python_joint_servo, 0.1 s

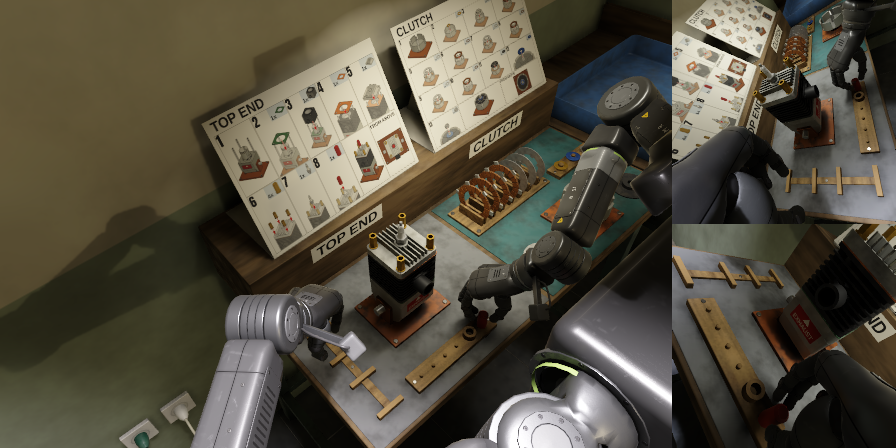R joints 79 39 -125 137 12 -67 93, 280 -80 900, 0 0 -100, 86 50 0, 23, tips 15 27 124, 23 66 125, 6 64 126, -10 40 66, -22 39 60. L joints 99 82 -97 129 101 -54 -16, 337 238 1091, 0 0 -100, -50 87 0, 20, tips 15 -22 124, 15 -71 125, 6 -44 74, -10 -40 66, -21 -39 60. Torso joints 393. Base. Camera -42 435 1787, 58 -37 -72, -62 -78 -10
right.servo_j([1.378, 0.682, -2.186, 2.389, 0.202, -1.162, 1.620])
right.gripper.move(0.023)
right.move_thumb(0.015, 0.027, 0.124)
right.move_index(0.023, 0.066, 0.125)
right.move_middle(0.006, 0.064, 0.126)
right.move_ring(-0.010, 0.040, 0.066)
right.move_little(-0.022, 0.039, 0.060)
left.servo_j([1.729, 1.425, -1.694, 2.252, 1.771, -0.951, -0.274])
left.gripper.move(0.020)
left.move_thumb(0.015, -0.022, 0.124)
left.move_index(0.015, -0.071, 0.125)
left.move_middle(0.006, -0.044, 0.074)
left.move_ring(-0.010, -0.040, 0.066)
left.move_little(-0.021, -0.039, 0.060)
torso.move(0.393)
base.move(0.000, 0.000, 0.000)

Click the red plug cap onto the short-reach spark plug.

right.gripper.move(0.017)
right.move_thumb(0.015, 0.030, 0.124)
right.move_index(0.023, 0.062, 0.125)
right.move_middle(0.006, 0.059, 0.125)
right.move_little(-0.021, 0.039, 0.059)
base.move(0.000, 0.000, 0.001)
